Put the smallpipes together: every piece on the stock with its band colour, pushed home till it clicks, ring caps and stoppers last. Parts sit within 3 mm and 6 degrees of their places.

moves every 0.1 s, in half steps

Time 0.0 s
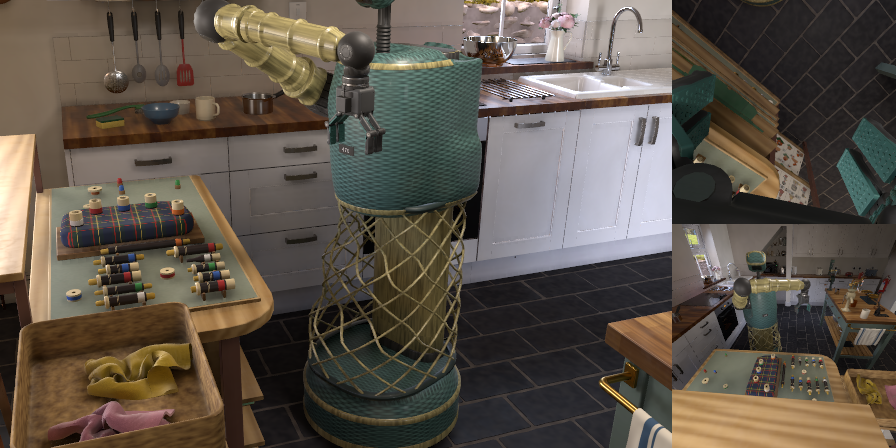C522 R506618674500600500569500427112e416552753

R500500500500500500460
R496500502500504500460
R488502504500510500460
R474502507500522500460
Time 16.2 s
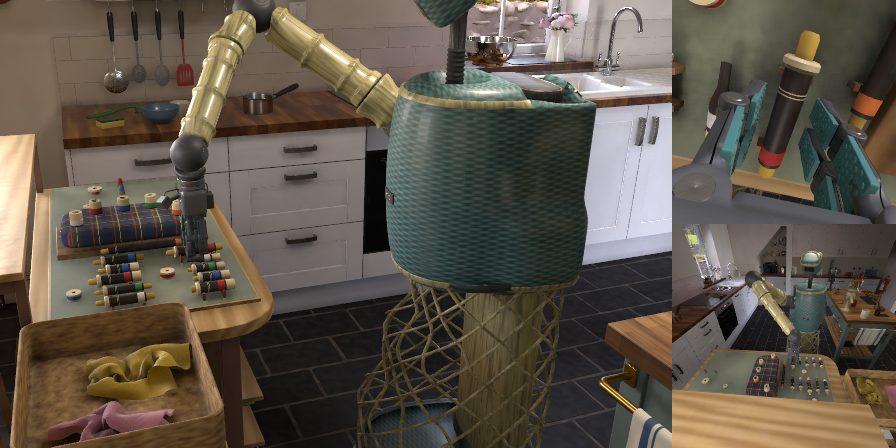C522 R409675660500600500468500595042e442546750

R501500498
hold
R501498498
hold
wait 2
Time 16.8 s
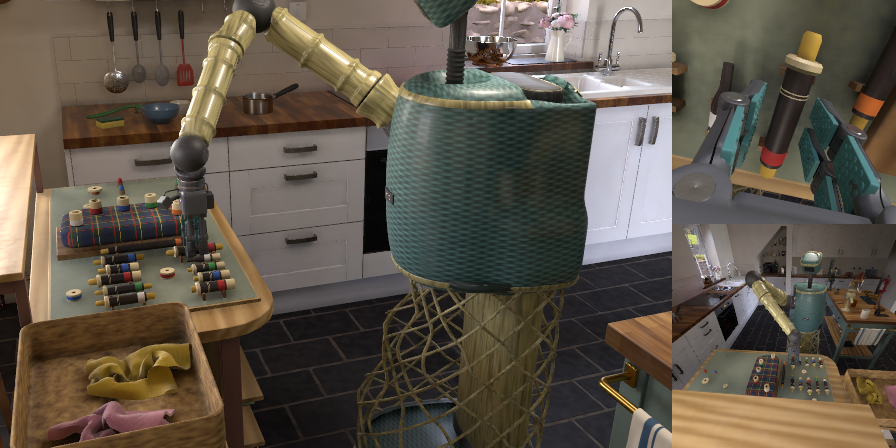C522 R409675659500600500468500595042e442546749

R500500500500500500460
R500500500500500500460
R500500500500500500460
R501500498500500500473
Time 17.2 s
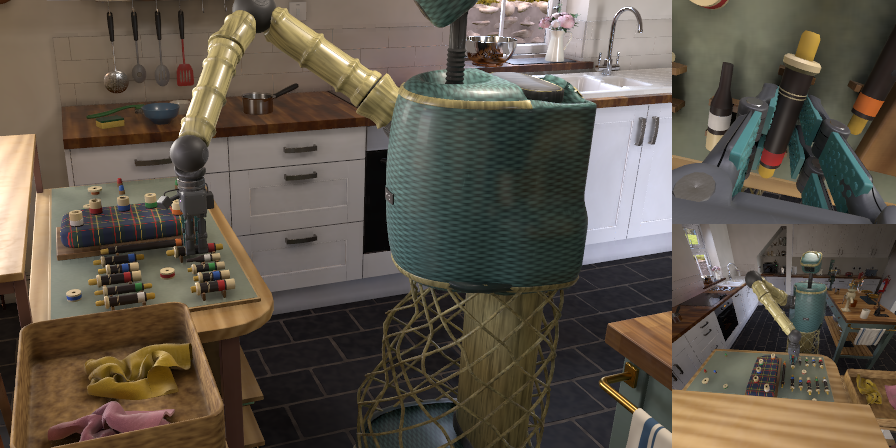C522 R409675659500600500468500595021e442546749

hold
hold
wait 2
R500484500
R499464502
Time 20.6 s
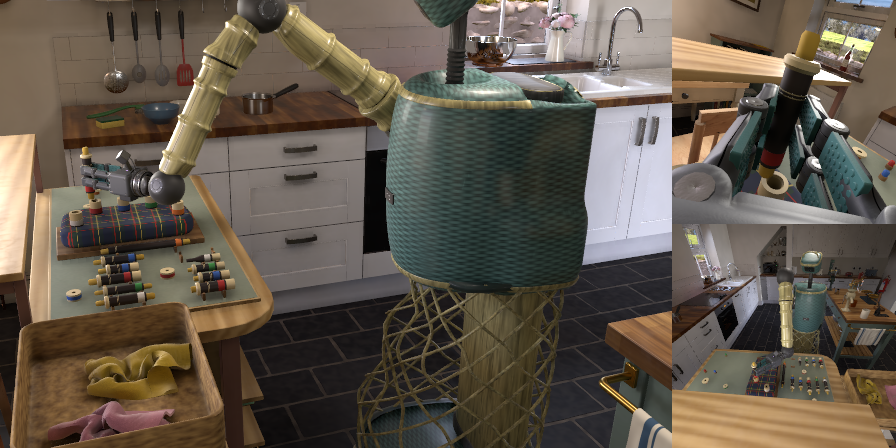C522 R341640691410500544544500590021e451539694

R506502513
R506502513
R505504511
R504510505
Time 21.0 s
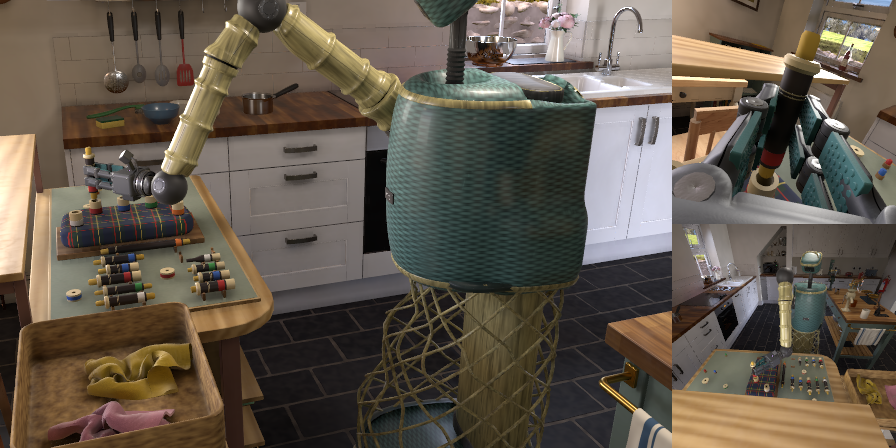C522 R342641694410500544544500590021e452539695

R502516501
R500518500
R500520500
R501520498
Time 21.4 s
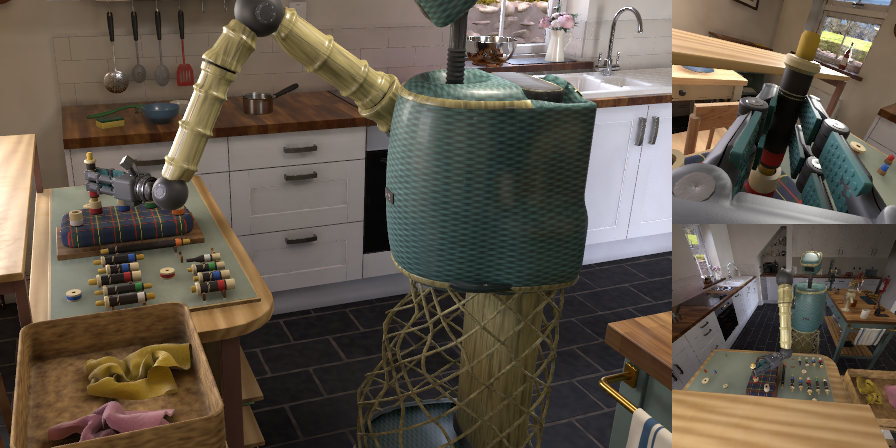C522 R343645694410499544544500590021e450541694

R500524500
R500524500499500497500
R500528500498500496500
hold
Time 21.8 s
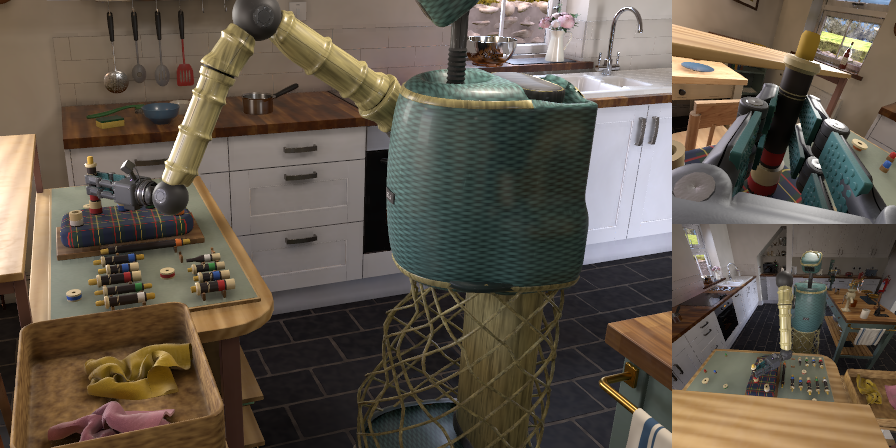C522 R343647694410499545545500590021e448544694

R500524500499500494500e498506496
Re501504496
hold
R500522500
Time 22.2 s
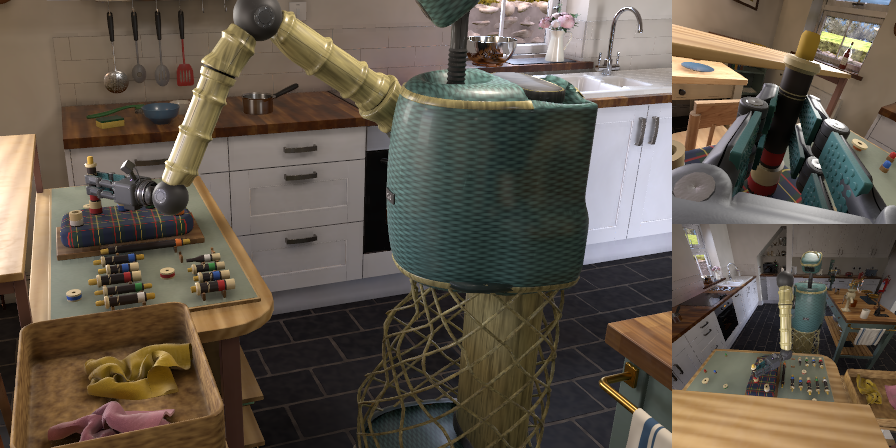C522 R343647694410499545545500590021e448544693

R500510500
R500500500499500497500
R500496500
hold
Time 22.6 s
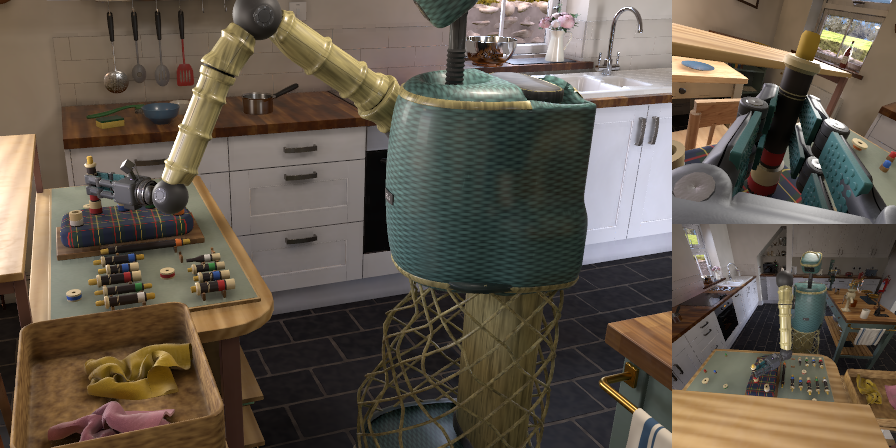C522 R342647694410500545545500590021e449543694

hold
R501498498502500501513
hold
hold
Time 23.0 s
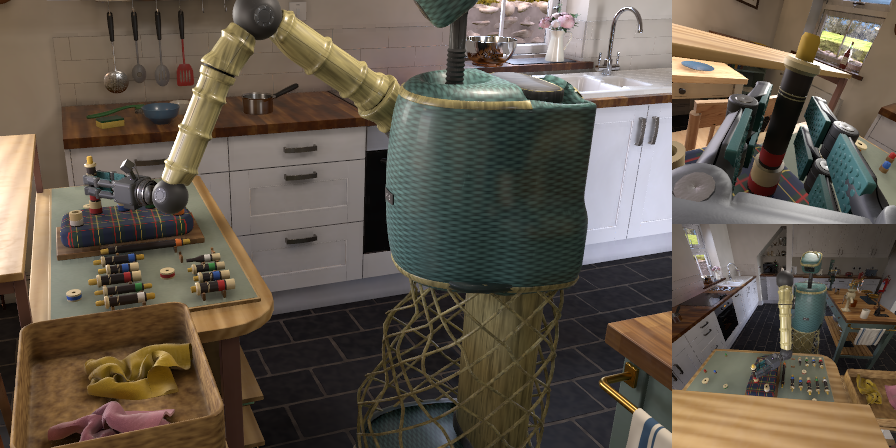C522 R342646694410499545545500590035e449543694

hold
hold
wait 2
R514498493498500499508e497494519
R532496485499498494500e498484539
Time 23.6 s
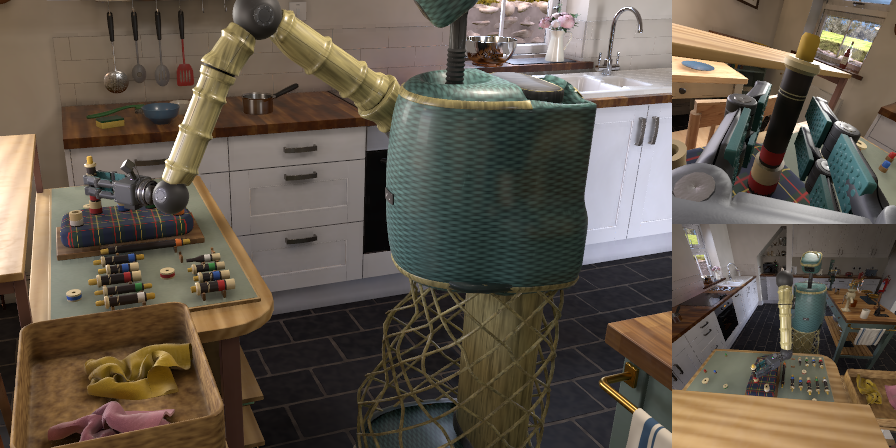C522 R344646693410500545545500590034e449542695

R547484476499492483500e520456542
R554474466498488470500
R547476454498486460500
R533486445496484455500
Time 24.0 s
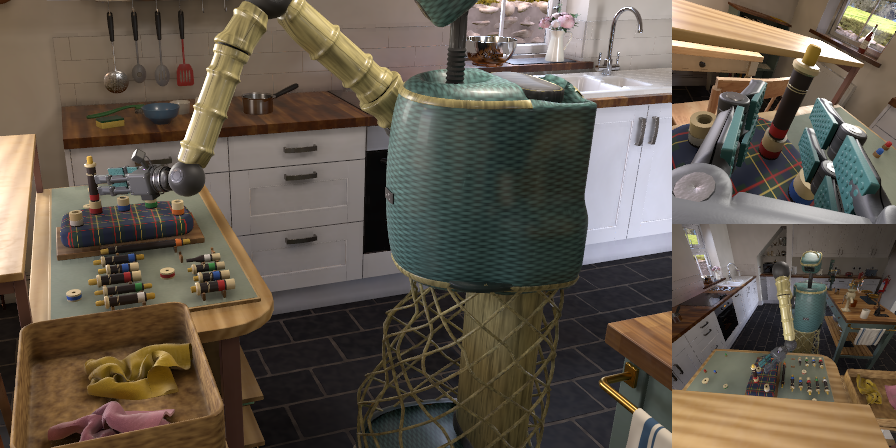C522 R354642686409519538537492593042e456530704

R523496439496482452500
R521500435496482452500e534462532
R522500431496480452500
R521502428497480453500
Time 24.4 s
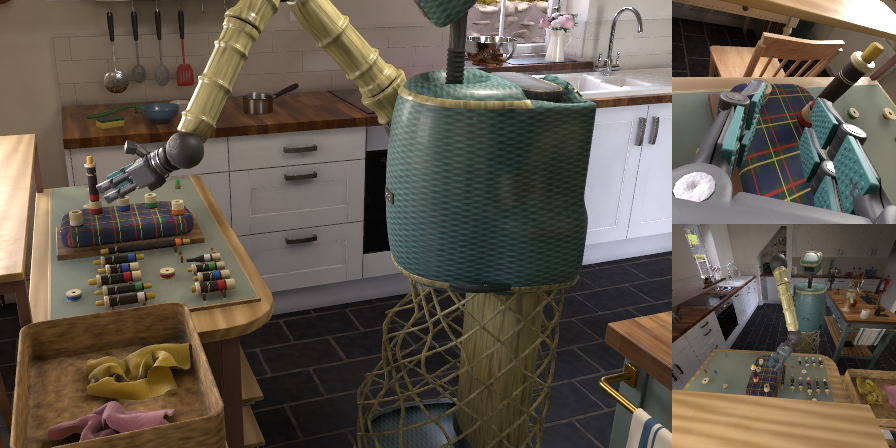C522 R359642671418551525519485597042e463522712

R520504429496482452500
R518506428496482452500
R520508427496482452500
R518510428496482452500
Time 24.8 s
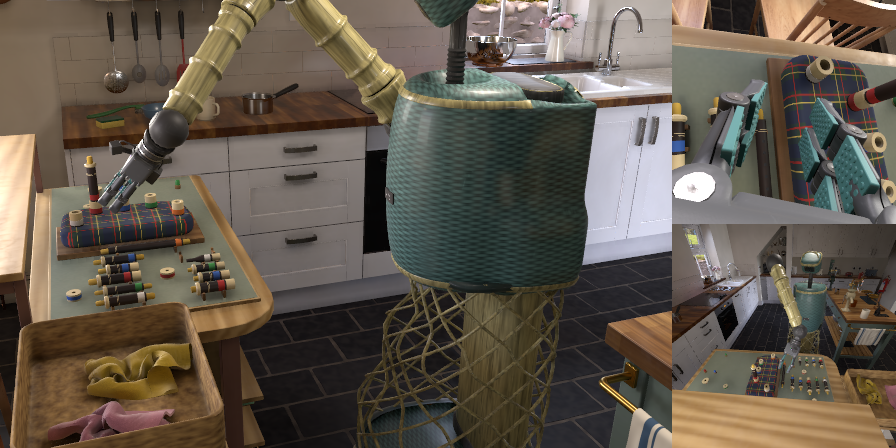C522 R364643655438578513500483599042e460523719

R520512429496482452500
R520512429496482452500
R520514429496482452500
R521520428496482452500
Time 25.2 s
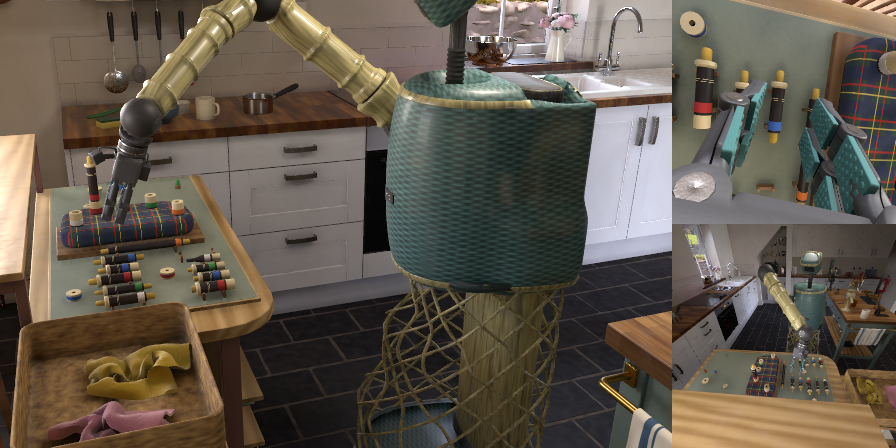C522 R368646640469595504481489598042e446538727

R524538423496482455500
R524556420497484457500
R521566432497490472500
R515564452499496487500
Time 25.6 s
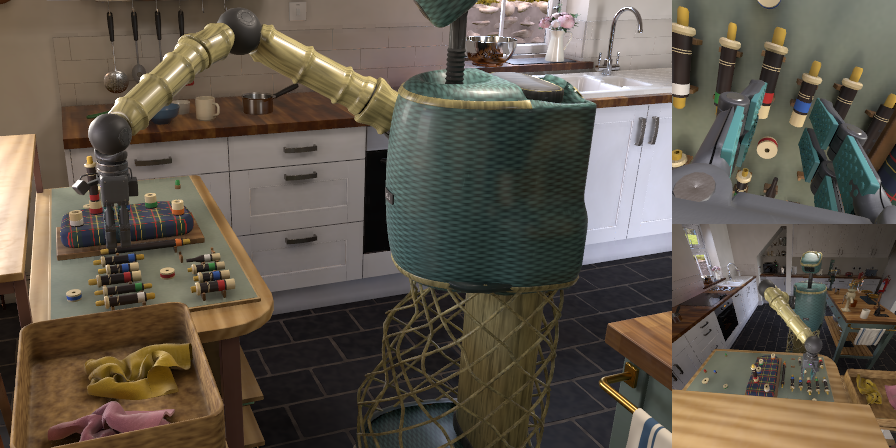C522 R373657623498600500469499595042e434557719

R510544473499498494500
R505522484
R502510494
hold
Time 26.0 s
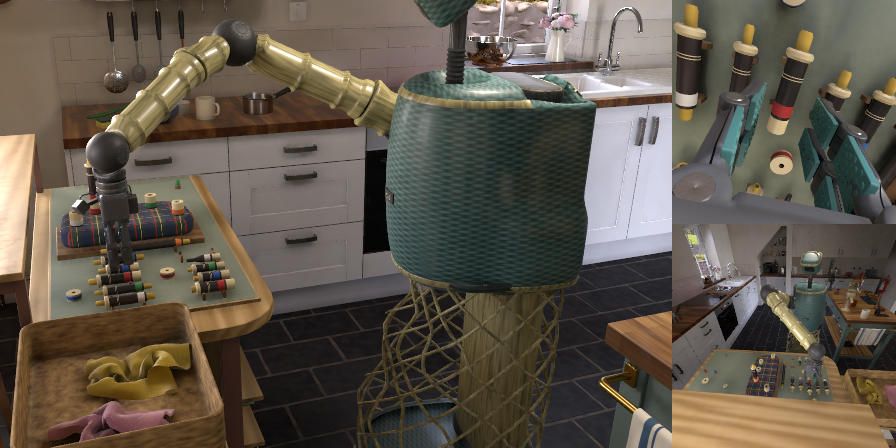C522 R374663619500600500468500595042e432562715

hold
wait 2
R501500503
R499498504
hold
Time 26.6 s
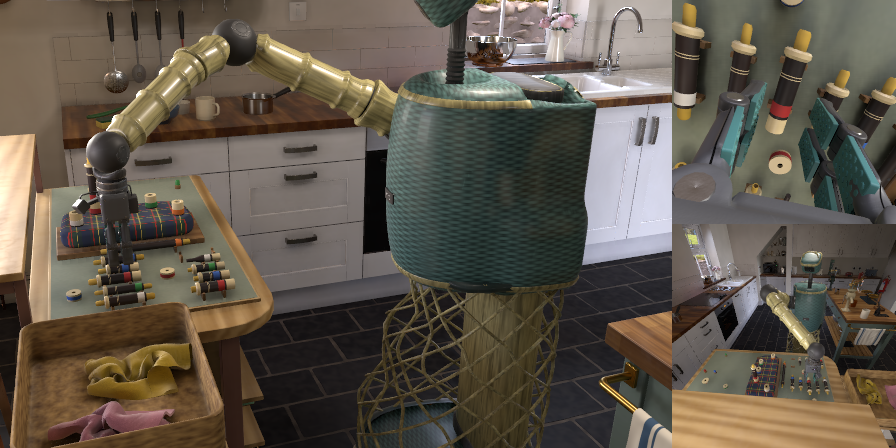C522 R374663620500600500468500595042e432562716

hold
hold
R500518500
R501534498
R501544498
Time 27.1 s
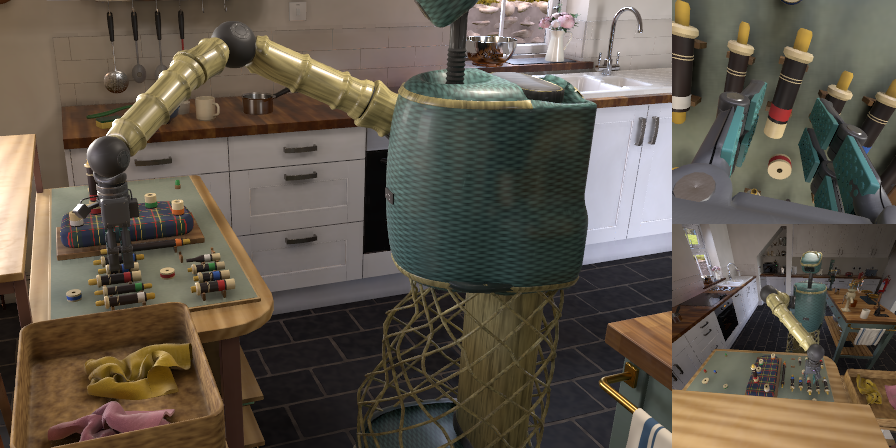C522 R374667620500600500468500595042e431564715

R501544498502500501500
R502536501
R500524500
R500512500
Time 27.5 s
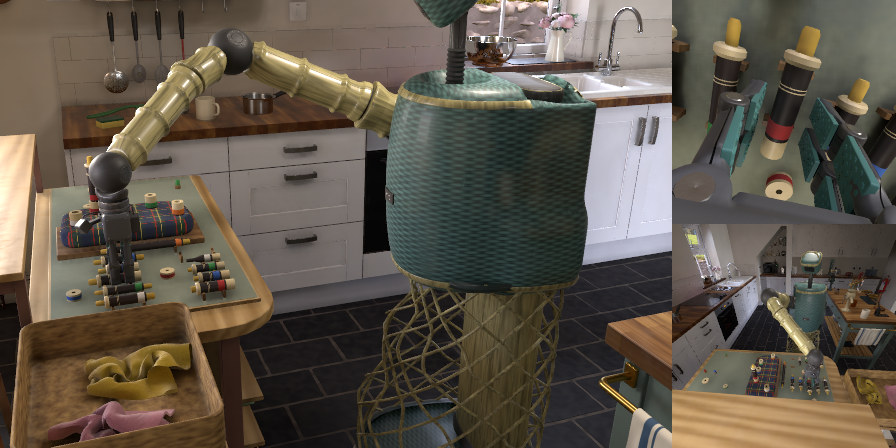C522 R374675620500600501468499595042e430568714

hold
hold
R501498498500500500460
R501500498500500500460
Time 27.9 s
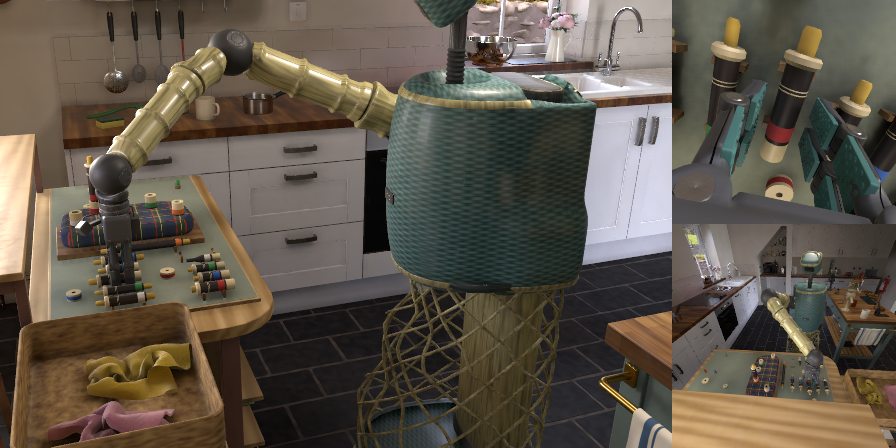C522 R374675619500600500468500595038e430568713

R502500501500500500462
hold
R500500500
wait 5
R501500498
hold
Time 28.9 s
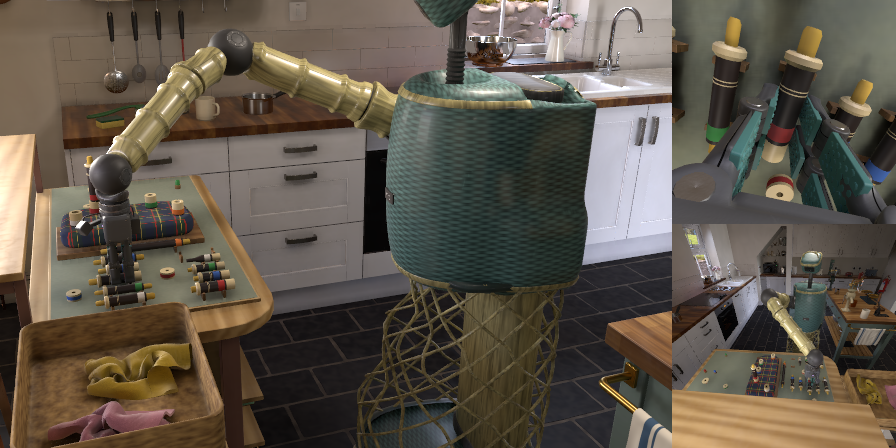C522 R374675619500600501468499595021e430568713

hold
hold
R501484498
R500462500499500502500
R496430507497500508500
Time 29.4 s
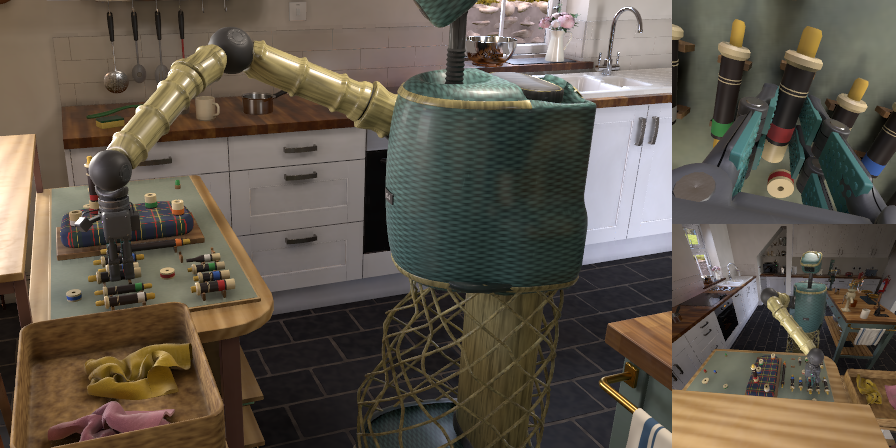C522 R374671619499600500468500595021e430566714

R493404517493500517500e531428533
R488394533490500529500e549402553
R484396549487500542500
R483410566484500547500
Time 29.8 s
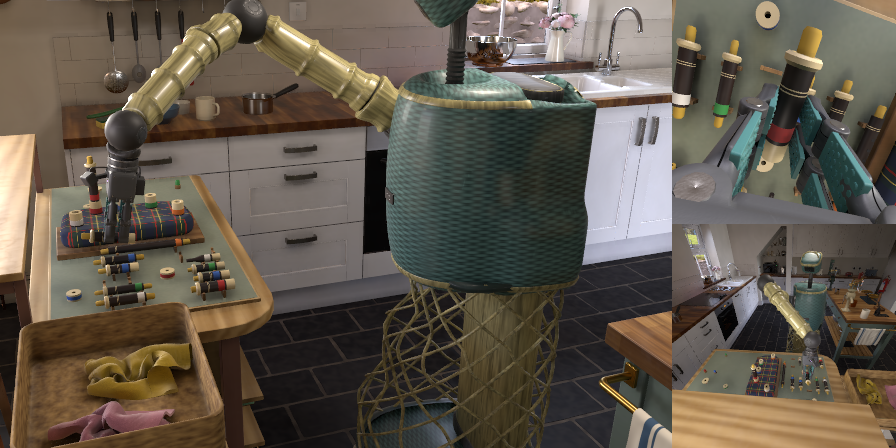C522 R372650626478597493468499595021e440546725

R484424583484500547500
R485438593485500545500
R486448594486500543500
R487458585487500537500
